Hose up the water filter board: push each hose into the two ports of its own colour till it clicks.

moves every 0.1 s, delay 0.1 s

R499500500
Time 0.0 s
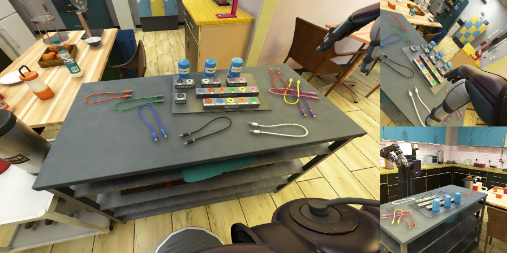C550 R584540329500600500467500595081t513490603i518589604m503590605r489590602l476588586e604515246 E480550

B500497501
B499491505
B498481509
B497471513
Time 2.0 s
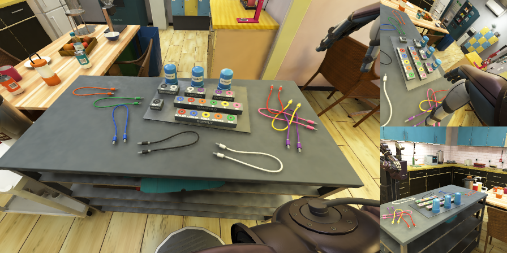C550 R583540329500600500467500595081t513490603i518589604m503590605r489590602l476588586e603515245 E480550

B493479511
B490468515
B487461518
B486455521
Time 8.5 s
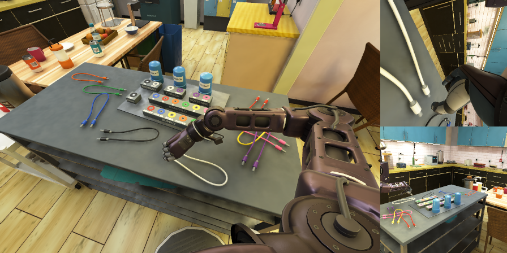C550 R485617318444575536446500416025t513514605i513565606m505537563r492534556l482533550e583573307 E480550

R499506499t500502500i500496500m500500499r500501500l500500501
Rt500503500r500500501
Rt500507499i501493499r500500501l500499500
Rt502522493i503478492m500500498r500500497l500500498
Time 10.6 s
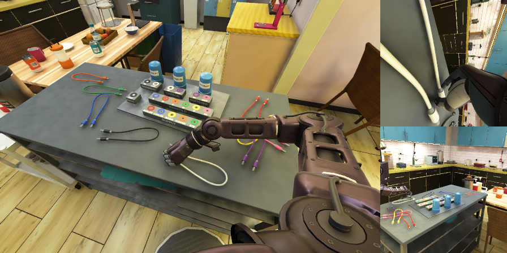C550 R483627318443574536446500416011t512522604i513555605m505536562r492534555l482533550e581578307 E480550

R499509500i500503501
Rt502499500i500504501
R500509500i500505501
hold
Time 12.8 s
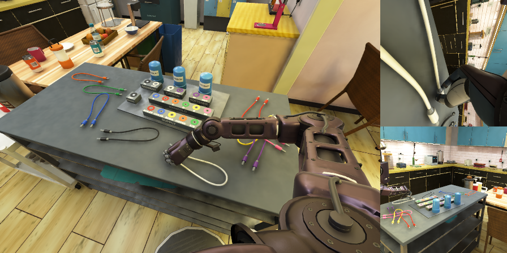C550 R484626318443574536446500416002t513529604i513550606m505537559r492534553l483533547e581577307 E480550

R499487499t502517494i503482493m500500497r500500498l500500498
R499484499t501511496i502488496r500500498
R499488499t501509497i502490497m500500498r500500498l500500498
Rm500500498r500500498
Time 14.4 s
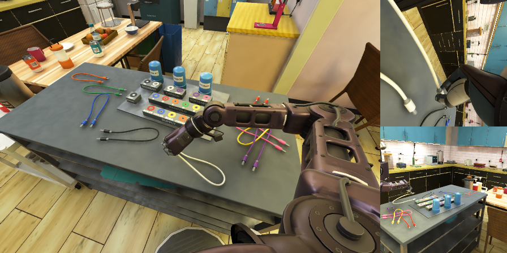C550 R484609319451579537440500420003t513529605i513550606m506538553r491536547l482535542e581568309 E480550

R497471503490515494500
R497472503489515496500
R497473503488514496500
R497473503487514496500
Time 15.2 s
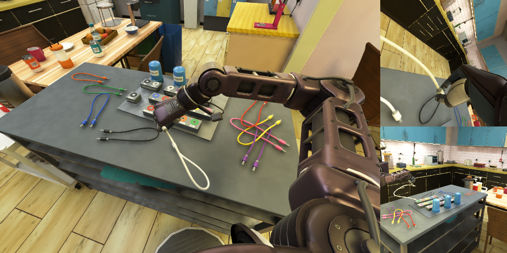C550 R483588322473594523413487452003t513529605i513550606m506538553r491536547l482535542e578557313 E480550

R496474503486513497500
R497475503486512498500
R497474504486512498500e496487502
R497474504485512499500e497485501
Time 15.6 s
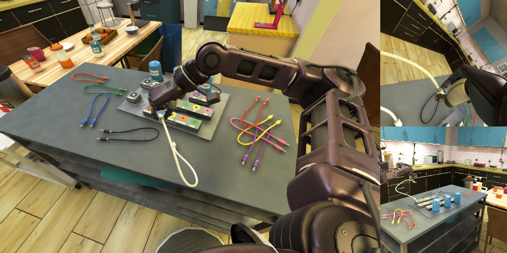C550 R482576324479598505405481475003t513529605i513550606m506538553r491536547l482535542e575551315 E480550

R497475503485512499500
R497475503485512499500
R497474504485512499500
R497474504485512500500
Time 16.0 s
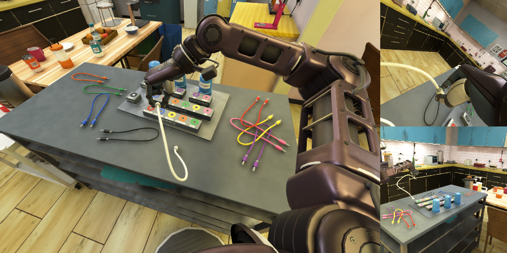C550 R481566325480597489402479494003t513529605i513550606m506538553r491536547l482535542e574547315 E480550

R497475504485512501500
R497475504485512501500
R498475504486512501500
R498475504486512502500
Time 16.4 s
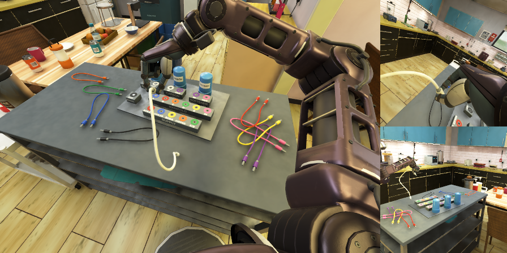C550 R480555326475593472404479516003t513529605i513550606m506538553r491536547l482535542e572543316 E480550

R499475504485512503500
R499475505485512503500
R499475505486512504500e502490497
R499475505486512504500
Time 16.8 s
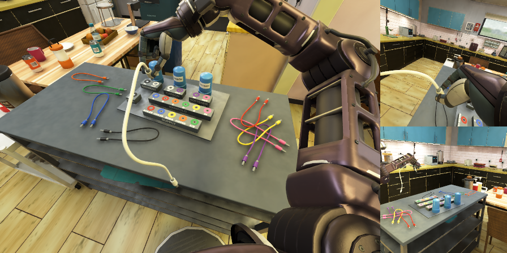C550 R479544328465584458409481537003t513529605i513550606m506538553r491536547l482535542e572540315 E480550

R500476505486512505500
R501475507486513506500
R501476509487513506500
R500479512488513506500
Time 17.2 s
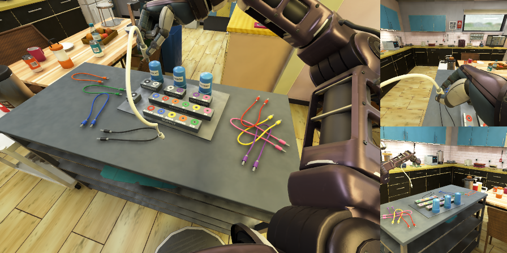C550 R479534331450571450419484557003t512529605i513550606m506538553r491536547l482535542e573537314 E480550

R499484515488512507500
R499491520488513508500
R499498525489514507500
R500501530493516504500
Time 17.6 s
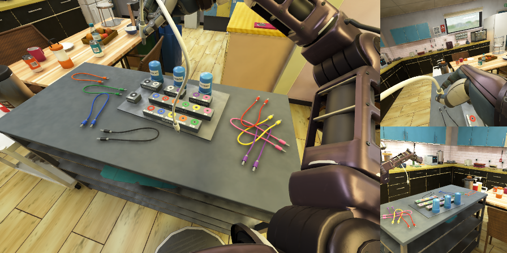C550 R479528339434555449433487573003t512529605i513550606m506538553r491536547l482535542e575537313 E480550

R499501532496518500500e500492498
R499499532498519498500t503515495i503484494e498488498
R498499533499519497500t503518493i503482492e494485499
R498499534499519497500t504521492i504479491
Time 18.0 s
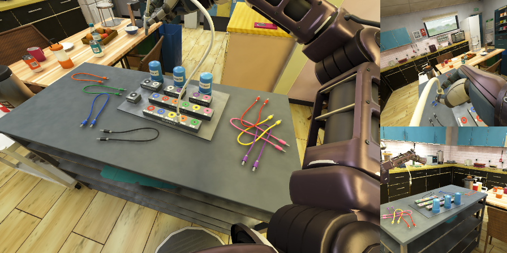C550 R479528354422552465454492588003t512529605i513550606m506538553r491536547l482535542e574535313 E480550

R498499534498519497500t504524490i504477489
R498499535498520497500t505526488i505475488
R498500536498520497500t505529486i506473486
R497500536499519497500
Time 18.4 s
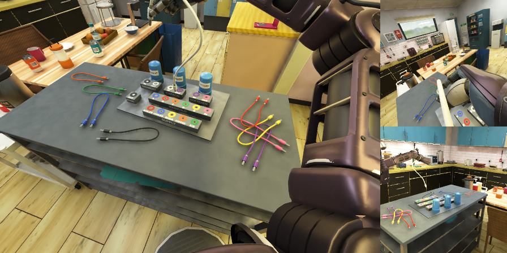C550 R478528370418555485480496598002t512529604i514549606m506538553r491536547l482535542e570529313 E480550

R496499536499519497500
R495499536498520497500t506528487e473484503
R494499536498520497500e468484503
R494499534499519498500e467488503
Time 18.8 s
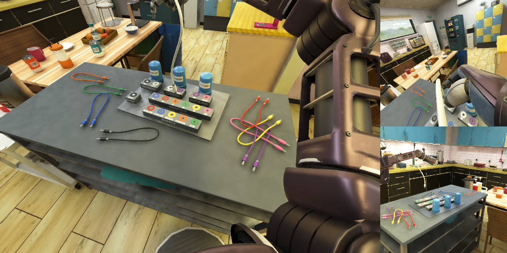C550 R478528387419558507508500600002t512529604i513549606m506538553r491536547l482535542e560524315 E480550

R494499531500519499500
R496499526500517500500
R496499519500513500500
R497499510500508499500
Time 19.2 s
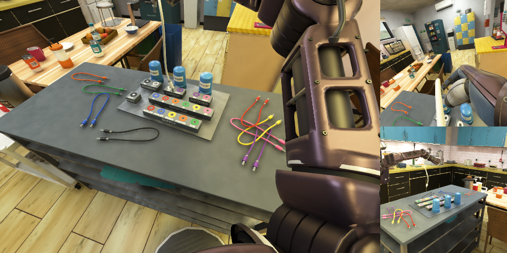C550 R476528401423558527534501594002t512529604i513549606m506538553r491536547l482535542e545520317 E480550

Rt506525489i505476489
R500499499t505517494i503484494m500500499
Rt504514495i502487495
hold
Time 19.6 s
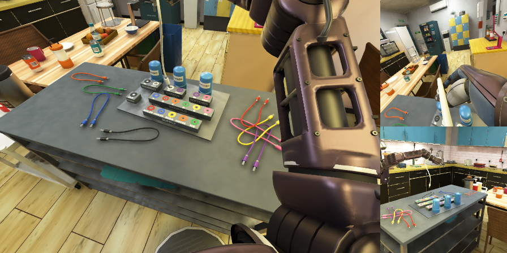C550 R476528402425559529536500593003t513529605i513550606m506538552r491536547l482535542e543520317 E480550

B501502499
B504507496
R498499498 B508516491
B513525486
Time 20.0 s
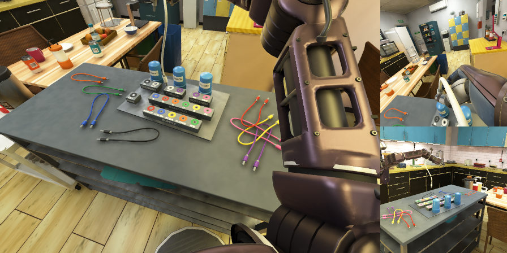C550 R476528402425559529536500593003t514529604i513550606m506538552r491536547l482535542e542520317 E480550

B517534481
B521541477
B525547474
B529553471
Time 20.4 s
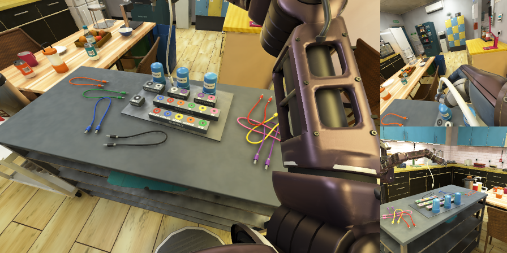C550 R476528402425559529536500593003t514529604i513550606m506538552r491536547l482535542e544520317 E480550

B530556469
B531558467
B532558466
Rt501514495m500500501 B532558467
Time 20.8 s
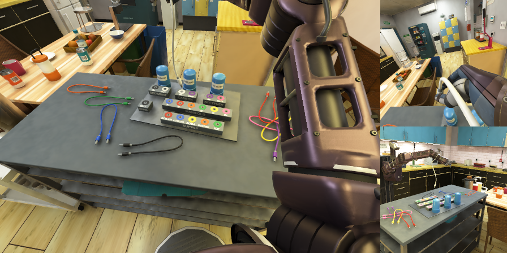C550 R476528402425559529536500593003t514529604i513550606m506538552r491536547l482535542e545520317 E480550

B530556468
B528552470
B525547473
B522541477
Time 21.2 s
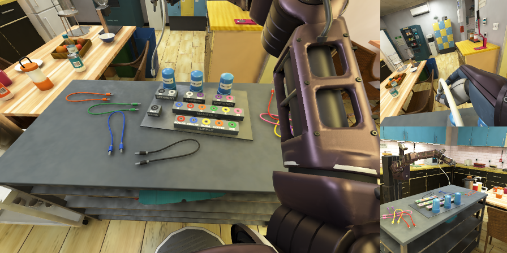C550 R476528402425559529536500593003t513528604i513550606m506538553r491536547l482535542e546520317 E480550

B518534481
B513526486
B508517491
B504507496
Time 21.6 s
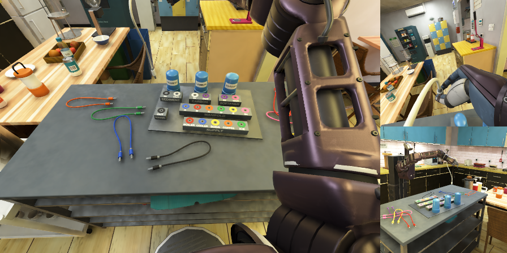C550 R476528402425559529536500593003t513528604i513550606m506538553r491536547l482535542e545519317 E480550

hold
hold
hold
hold
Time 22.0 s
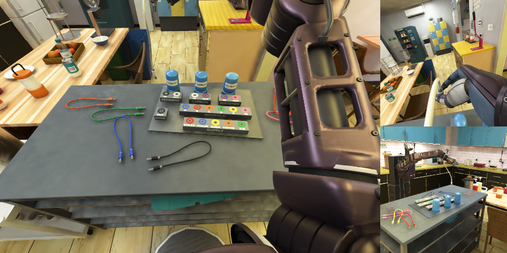C550 R476528402425559529536500593003t513528604i513550606m506538553r491536547l482535542e543520317 E480550

hold
hold
hold
hold
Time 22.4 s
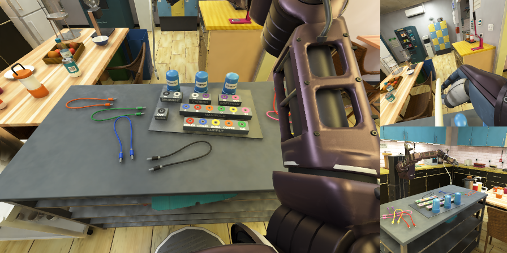C550 R476528402425559529536500593003t513528604i513550606m506538553r491536547l482535542e543520317 E480550

R499499498
hold
R499500498
R499509498
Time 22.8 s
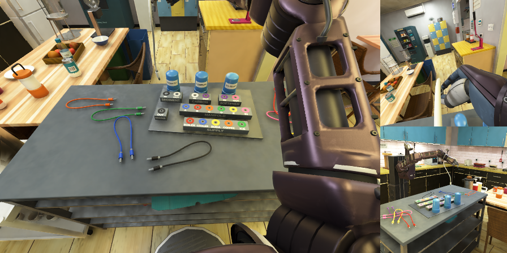C550 R476528402425559529536500593003t513528604i513550606m506538553r491536547l482535542e543520317 E480550

R499522498
R499536499500500499500
R499547499499500498500
R499550499e508515505
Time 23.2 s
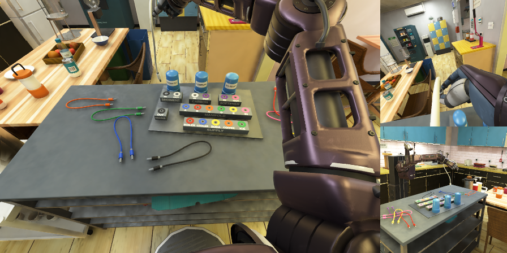C550 R476539402425560529537500593003t513528604i513550606m506538553r491536547l482535542e545523318 E480550

R499548498500500499500e506515505
R500545497500500499500t503517494i503484494e505516505
R500541498t503520493i503481492e503517505
R499538498499500499500t504522491i504478490e501517505
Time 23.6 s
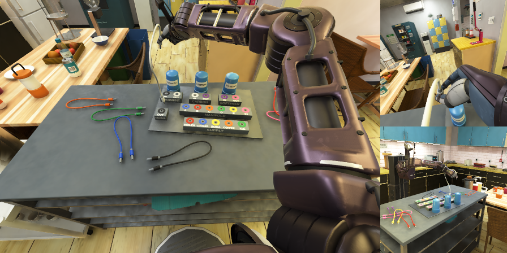C550 R476560402426561529536500593003t513529604i514550606m506538553r491536547l482535542e548529320 E480550

R499536498e500517505
R502536498t508514495i495483493e503519504
R507539498t511511496i498486494e506522504
R516538498t511512496e514524502
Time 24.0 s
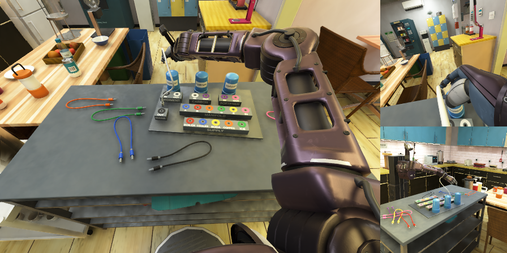C550 R477576402427562529537500593000t509530604i520548606m506538553r491536547l482535542e549537322 E480550

R525537497t510514495i496485493e522523499
R527540497t508515495i500487495e522526498
R520542497t504517494e514528499
R511540498t500516495i502489496e507526500
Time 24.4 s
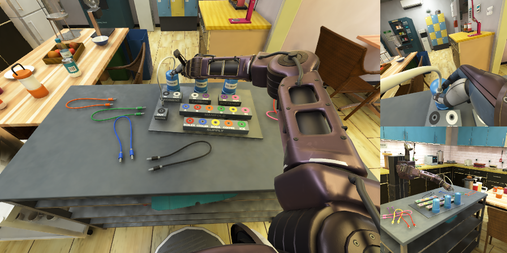C550 R487595401427562529537500593003t518528605i513549605m506538553r491536547l482535542e557550322 E480550

R505534498t499515495i502488496e502524499
R501524498t498514495e499518500
R500515499e499511499
R500507499e500506499
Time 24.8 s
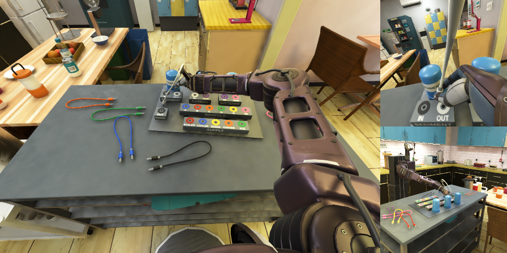C550 R489606401427562528536500593002t517529604i513550606m506538553r491536547l482535542e558557322 E480550

R500503499t499513496i503485495e499502500
hold
hold
hold
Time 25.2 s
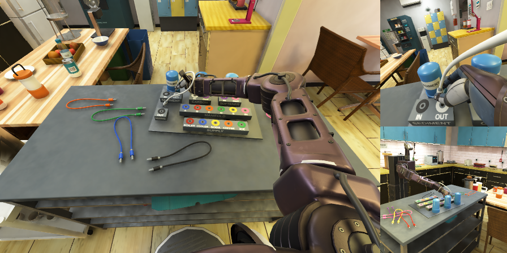C550 R489608401427562529537500593003t516529605i514550606m506538553r491536547l482535542e557559322 E480550

hold
R499498498
hold
R500498498
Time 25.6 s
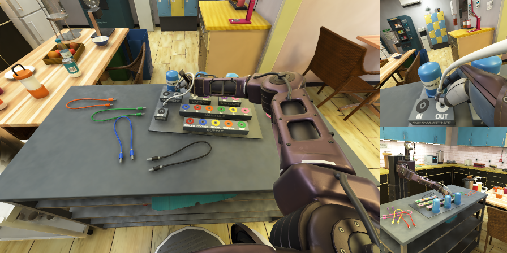C550 R489608401427562528537500593003t515529605i515550606m506538553r491536547l482535542e557559322 E480550

R500498499
hold
hold
R500501498
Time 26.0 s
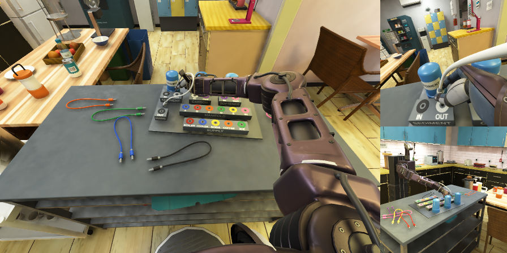C550 R489608401427562529537500593003t515529605i515550606m506538553r491536547l482535542e557559322 E480550

R502502497
R503504496
R503505496
R502506497
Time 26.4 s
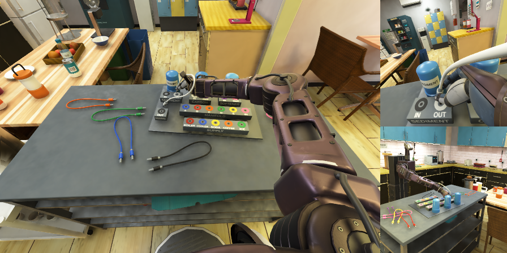C550 R490610400427562529537500593003t515529605i515550606m506538553r491536547l482535542e559560322 E480550

R501505498
R500503499
R499502499
R498503499
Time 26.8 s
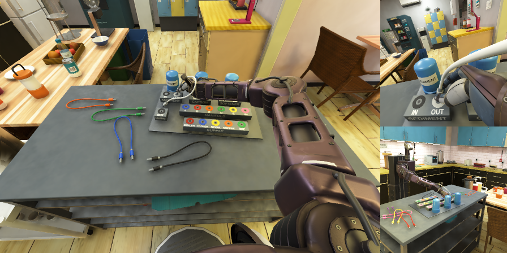C550 R490611400427562529537500593003t515529605i515550606m506538553r491536547l482535542e559561321 E480550

R497503499500500499500
R496501499499500495500
R495498500498500490500
R495498500497500487500
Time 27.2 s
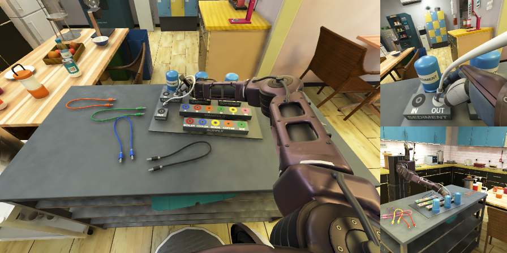C550 R489613400430565528536500593003t515529605i515550606m506538553r491536547l482535542e557561322 E480550

R494499500496500486500
R495500500496500486500
R495500500496500487500
Rt500515494i501484494
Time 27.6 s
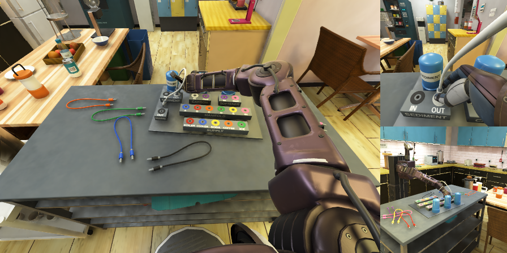C550 R488613401445580523536498593003t515529605i515550606m506538553r491536547l482535542e547552324 E480550

R499500499499500497500t500518493i501481492
Rt501521492i503479491
Rt501523490i504477489
Rt501525488i505474487
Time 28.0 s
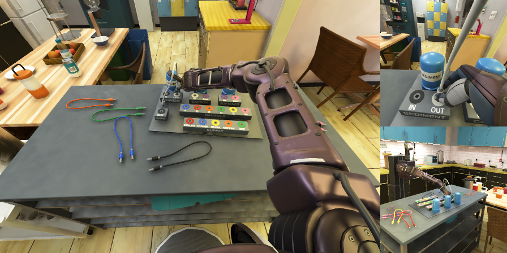C550 R488613401447582522536498593002t515529605i513550606m506538553r491536547l482535542e546552324 E480550

Rt502528487i506472486
Rt502529485i505471484
R498500499t503530485i506469483
R498501498500500499500
